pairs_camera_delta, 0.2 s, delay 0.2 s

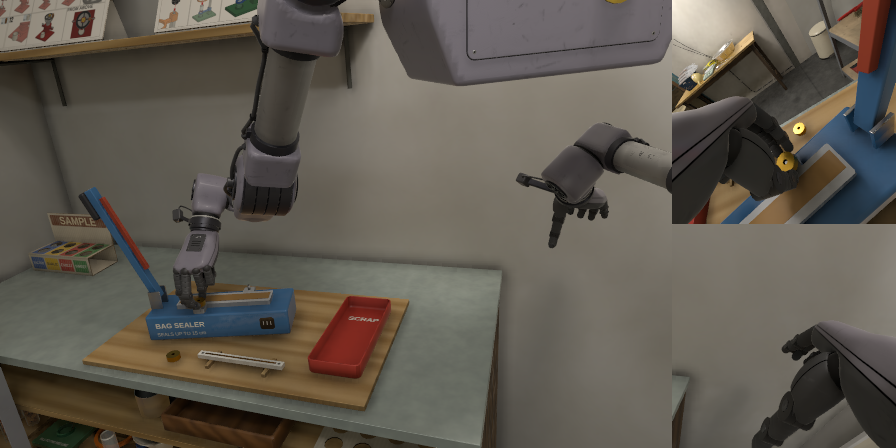R 469 5 1025, 10 76 64, 65 -54 53, 96, tips 15 -12 123, 26 105 124, 5 106 125, -16 106 122, -40 102 103. L -287 153 1031, 9 93 35, 23 -36 90, 23, tips 13 -28 124, 22 -65 126, 5 -66 126, -12 -42 56, -28 -39 52. Base. Camera 570, -9 -94 -34

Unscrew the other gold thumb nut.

R: position x=+0 y=+0 z=+0 | L: position x=+2 y=+0 z=+0 rotation rx=+4.6 ry=+47.7 rz=+17.4 grip=+11 thumb thumb_x=+0 thumb_y=+5 thumb_z=+0 index index_x=+1 index_y=-6 index_z=+0 middle middle_x=+0 middle_y=-6 middle_z=+0 ring ring_x=+0 ring_y=+2 ring_z=+6 little little_x=+0 little_y=+2 little_z=+5 | base forward=+0 left=+0 turn_left=+0.0
